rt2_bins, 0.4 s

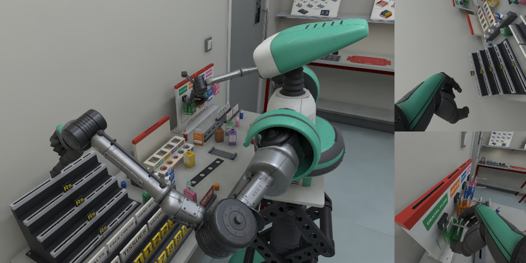R 536 -468 1003, 51 -8 -86, -17 -99 -1, 52, tips 15 13 125, 21 81 126, 4 81 126, -12 75 121, -27 77 109. L 536 452 1250, 64 27 -72, -38 92 1, 24, tips 15 -20 124, 15 -74 126, 6 -43 74, -10 -40 66, -22 -39 59. Base. Camera 12 887 1675, 30 -81 -51, -94 -33 -3

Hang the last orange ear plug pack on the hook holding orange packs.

0 115 130 149 128 128 127 34 128 116 128 128 139 128 128 139 127 128 144 128 128 143 125 128 128 128 128 128 128 191 128 128 128 128 128 128 128 128 128 128 128 128 128 128 128 128 128 128
